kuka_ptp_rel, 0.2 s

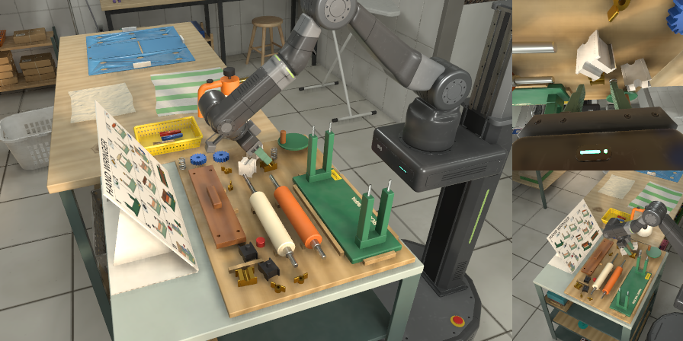R joints 1 62 64 -5 90 -6, 551 -89 65, -59 -7 -81, 12 -99 0, 46. Torso joints 529. Base. Camera 873 911 741, -24 -79 -57, -95 30 -2

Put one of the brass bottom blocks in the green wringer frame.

PTP_REL {A1 -0.01, A2 0.66, A3 -0.10, A4 -0.09, A5 -0.41, A6 -0.18}
